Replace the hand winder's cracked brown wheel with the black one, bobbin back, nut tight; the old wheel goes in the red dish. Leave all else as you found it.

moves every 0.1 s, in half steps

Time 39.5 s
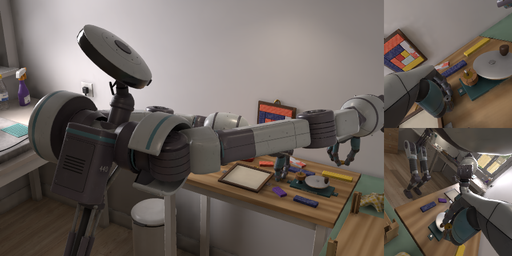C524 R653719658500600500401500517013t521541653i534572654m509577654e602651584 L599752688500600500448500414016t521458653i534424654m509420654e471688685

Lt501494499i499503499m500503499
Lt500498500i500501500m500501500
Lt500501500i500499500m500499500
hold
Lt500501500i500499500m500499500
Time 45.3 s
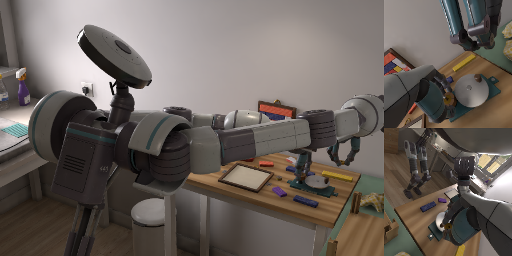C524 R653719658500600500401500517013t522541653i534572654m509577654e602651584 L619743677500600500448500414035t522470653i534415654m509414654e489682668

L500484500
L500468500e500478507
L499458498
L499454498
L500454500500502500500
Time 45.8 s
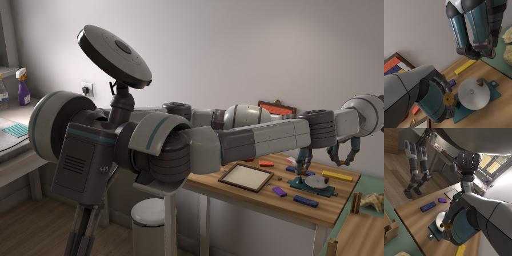C524 R653719658500600500401500517013t522541653i534572654m509577654e602651584 L619735677500600500448500414035t522471653i534416654m509415654e489678669

L497452502500504500500
L486458515498508501500
L474466532498514501500e463484544
L454478556500522500500e439474572
L439488572500528500500e420468586
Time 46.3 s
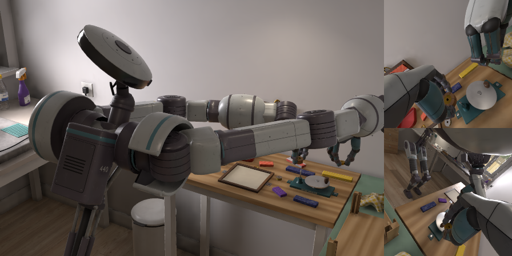C524 R654719658500600500401500517013t522541653i534572654m509577654e602651584 L614725683500600501440500420035t522471653i534416654m509415654e482672679

L427496583498530501500e405482587
L426500584497532500500e402512577
L426502584497532500500
L427502586498532501500
L427500586498532501500
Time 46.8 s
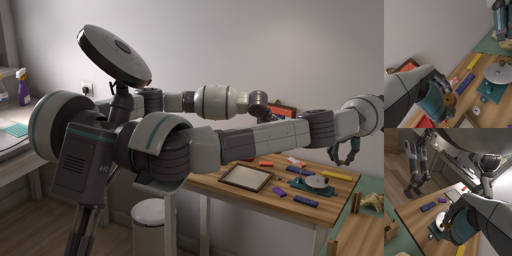C524 R653719658500600500401500517013t522541653i534572654m509577654e602651584 L595725704500600500420500440035t522471653i534416654m509415654e458673698

L427500586500532500500e410508546
L426500584499532498500e414506541
L426502584497532500500e420506534
Rt501516495m499489495 L426506584498532501500e427510526
L429512582500532500500e438514521
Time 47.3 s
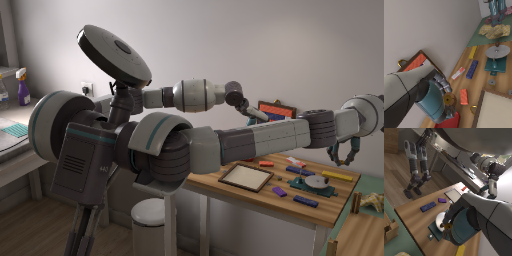C524 R653719658500600500401500517013t522541653i534572654m509577654e602651584 L575725726500600500406500466035t522471653i534416654m509415654e437675707

L439526572500530500500e449520512
L451538558498526501500e466524505
L469554535498522501500e486532498
L486560518500520500500e498534494
L496550505500516500500
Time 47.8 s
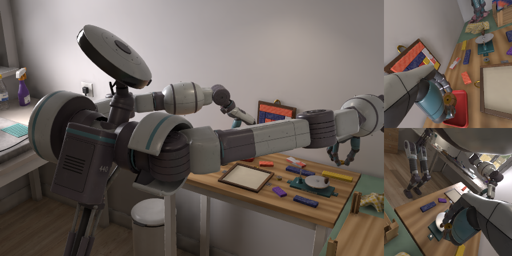C524 R653719658500600500401500517013t522541653i534572654m509577654e602651584 L564736739500600500401500489035t522471653i534416654m509415654e429682709

L498536501500510500500
L500518500500506500500
L500510500
hold
hold
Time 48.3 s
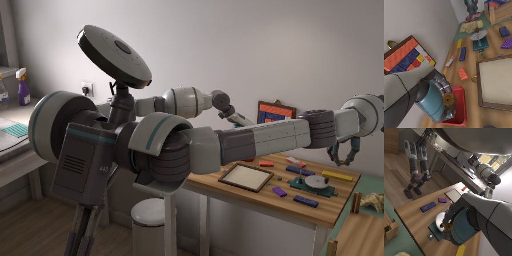C524 R653719658500600500401500517013t522541653i534572654m509577654e602651584 L564741739500600500400500494035t522471653i534416654m509415654e430685708

hold
L500516500
L501530502
L501538502
L501530502
L500524500t502483496
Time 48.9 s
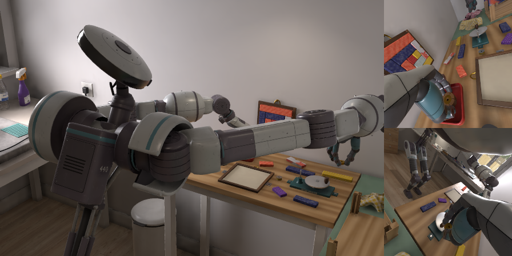C524 R653719658500600500401500517013t522541653i534572654m509577654e602651584 L564748740500600500400500494035t522471653i534416654m509415654e431688706

L500518500
L500510500
L498506501
hold
hold
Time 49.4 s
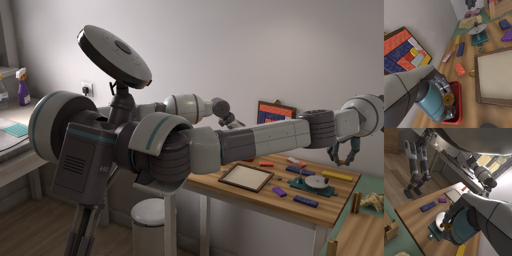C524 R653719658500600500401500517013t522541653i534572654m509577654e602651584 L564750740500600500400500494035t522471653i534416654m509415654e431690706

hold
Lt501487498i499506499m499506498
Lt500496499i500502499m500502499
Lt500501500i500499500m500499500
hold
Li500499500m500499500
Lt500501500i500499500m500499500
Lt500503500i500497500m500497500
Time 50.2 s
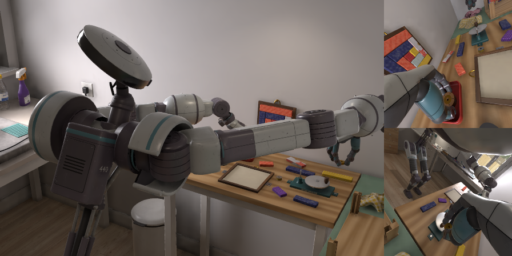C524 R653719658500600500401500517013t522541653i534572654m509577654e602651584 L564750740500600500400500494039t522473653i534414654m509413654e431690706

Li500497500m500497500
Ri499496499
Li500497500m500498500
L500496500t499500500
L500482500
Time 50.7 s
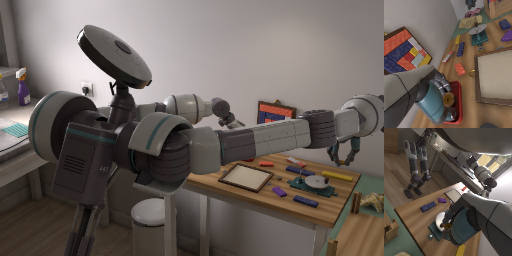C524 R653719658500600500401500517013t522541653i534573654m509577654e602651584 L564750740500600500400500494046t522475653i534409655m509409654e431690706

L500466500t499501500i500498500m500498500e496476508
L499458498500494500500t500505500i500495500m500495500
L496458495500486500500t500508500i500492500m500492500
L490468493500476500500
L484476492500468500500
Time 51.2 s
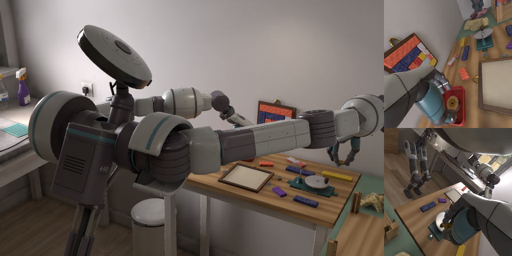C524 R653719658500600500401500517013t522541653i534573654m509577654e602651584 L563741739500600500401500485060t521482653i534402655m509402655e428684708

L477488489500464500500
L477490485500462500500
L474494485500462500500e469490508
L475496483500464500500e473488507
L472498486498464501500
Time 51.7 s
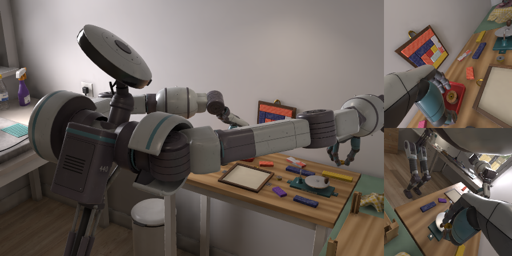C524 R653719658500600500401500517013t522541653i534573654m509577654e602651584 L557738736500600500412501453062t521483653i534401655m509401655e419681711

L473500483498462501500
L474500485500462500500
L474500485500462500500
L474500485501464502500
L474500485501464502500
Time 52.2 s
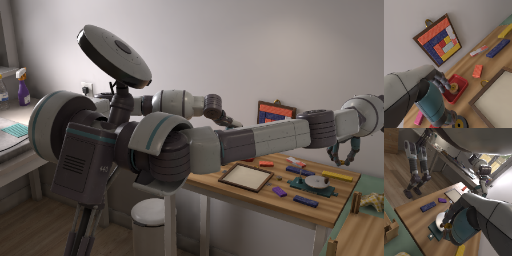C524 R653719658500600500401500517013t522541653i534573654m509577654e602651584 L550738732501600500433501426062t521483653i534401655m509401655e416683711

Rt499516495 L474500485500462503500e504500499
L474502485498462501500e504500499
L475502483498464501500e506504498
L474504482500464503500e509508496
L475504483501462502500e514508495
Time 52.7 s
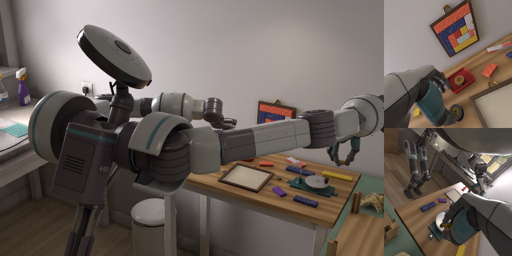C524 R653719658500600500401500517013t522541653i534573654m509577654e602651584 L543739728501600500461500408062t521483653i534401655m509401655e416685711

L475506483501464502500e514508495
L478510487500466503500e516512495
L483512490500470503500e518512494
L490512493498478501500
L495508496498486501500
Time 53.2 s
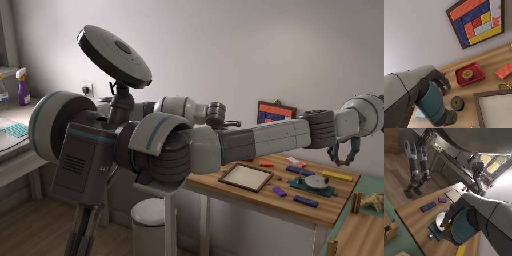C524 R653719658500600500401500517013t522541653i534573654m509577654e602651584 L538740725501600501487501401062t521483653i534401655m509401655e419688709

hold
L500504500
L501502502501500502500
hold
hold
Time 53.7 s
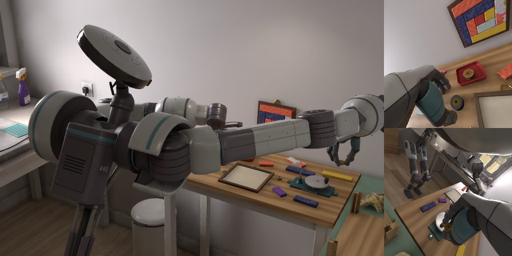C524 R653719658500600500401500517013t522541653i534573654m509577654e602651584 L538742724500600500492500400062t521483653i534401655m509401655e420688709

hold
hold
L509512498t500498500
L516526498t500494500i499502500m500502500
L515538497t500498500
L507540500t500497500
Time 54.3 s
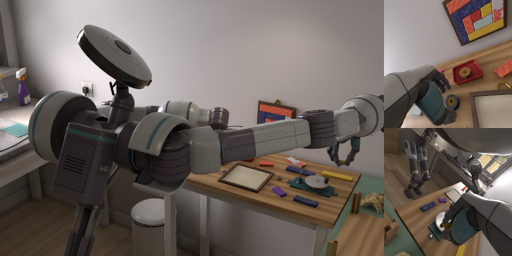C524 R653719658500600500401500517013t522541653i534573654m509577654e602651584 L540747724500600500492500400057t521480653i533402655m509402655e422691708

L502534499t500491499i500505499m500505499e502510496
L499522498t500499500i500501500m500501500
L500508500t500502500
L500506500
hold
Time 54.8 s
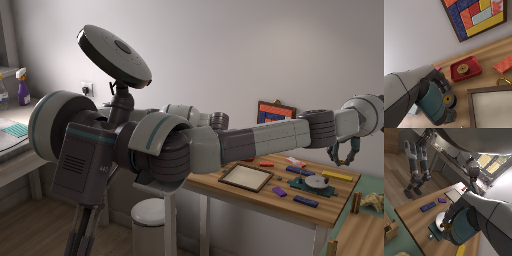C524 R653719658500600500401500517013t522541653i534573654m509577654e602651584 L540751724500600500492500400055t521479653i533404654m509404654e423692707

Lt500499501i500501500m500502500
Lt500496501i500505500m500505500
hold
Lt500495500i500505500m500505500
Lt500495500i500505500m500505500
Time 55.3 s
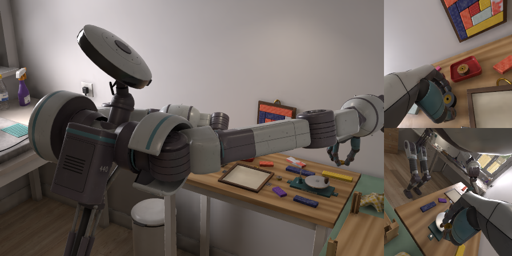C524 R653719658500600500401500517013t522541653i534573654m509577654e602651584 L540751724500600500492500400045t521475654i533409654m509409654e423693707

Lt500495500i500505500m500505500
Lt500496500i500505500m500505500
Lt500499500i500505500m500505500
Lt500498500i501500500m500501500
Lt500491498i500502499m500502499
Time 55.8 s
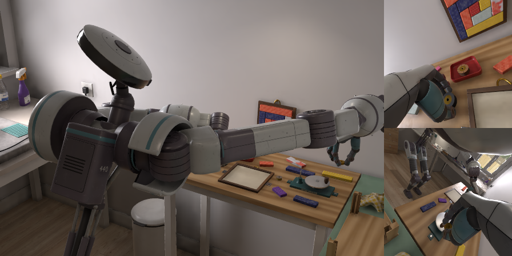C524 R653719658500600500401500517013t522541653i534573654m509577654e602651584 L540751724500600500492500400039t521473654i534414655m509414655e423692707

Lt501484497i500504499m500505498
Lt501481495i499508498m499508497
hold
Lt502482496i499509498m499510497
Lt502483496m500510497
hold
